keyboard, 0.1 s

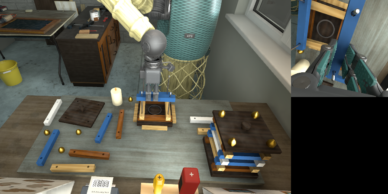R 29 496 567, 0 100 0, -4 0 -100, 21. Base. Camera 1514, 0 67 74, 100 0 0

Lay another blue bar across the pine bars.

> f19 x21
